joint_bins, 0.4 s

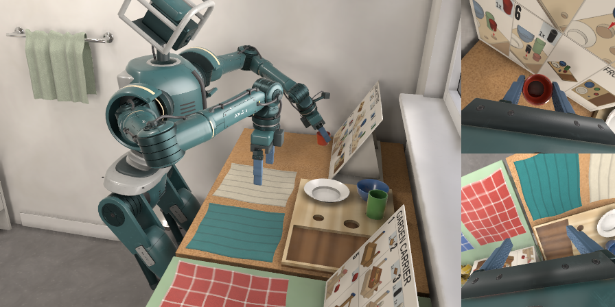R joints 108 54 -91 113 106 -98 60, 404 -219 1027, 0 0 -100, 0 100 0, 110. L joints 78 77 -94 113 -131 64 74, 486 418 862, 50 24 -83, 43 -90 0, 52. Torso joints 348. Base. Camera 657 -1284 1616, -28 85 -45, 95 31 0

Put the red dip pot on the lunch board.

128 128 128 128 128 128 128 255 142 85 126 134 130 158 149 98 128 128 128 128
